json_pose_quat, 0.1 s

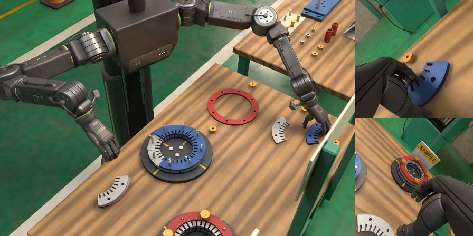R 454 -359 237, 0 0 -100, 96 29 0, 54, tips 13 6 105, 17 73 105, 4 72 106, -11 72 102, -23 75 92. L 656 409 13, 0 0 -100, -94 -33 0, 59, tips 12 -3 105, 18 -75 106, 4 -75 106, -10 -75 103, -22 -75 92. Base. Camera 1207 -614 1172, -57 39 -72, 57 82 -1
{"right": {"position": [0.454, -0.359, 0.237], "rotation": [0.001, -0.595, -0.804, 0.001], "gripper": 0.054, "thumb": [0.013, 0.006, 0.105], "index": [0.017, 0.073, 0.105], "middle": [0.004, 0.072, 0.106], "ring": [-0.011, 0.072, 0.102], "little": [-0.023, 0.075, 0.092]}, "left": {"position": [0.656, 0.409, 0.013], "rotation": [0.001, 0.816, -0.578, 0.002], "gripper": 0.059, "thumb": [0.012, -0.003, 0.105], "index": [0.018, -0.075, 0.106], "middle": [0.004, -0.075, 0.106], "ring": [-0.010, -0.075, 0.103], "little": [-0.022, -0.075, 0.092]}, "base": [0.000, 0.000, 0.000]}

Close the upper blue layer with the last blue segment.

{"right": {"thumb": [0.013, 0.005, 0.105], "middle": [0.004, 0.073, 0.106], "ring": [-0.011, 0.073, 0.102], "little": [-0.023, 0.074, 0.092]}, "left": {"gripper": 0.054, "thumb": [0.012, -0.006, 0.105], "index": [0.018, -0.073, 0.106], "middle": [0.004, -0.071, 0.106], "ring": [-0.010, -0.072, 0.102], "little": [-0.023, -0.072, 0.092]}}
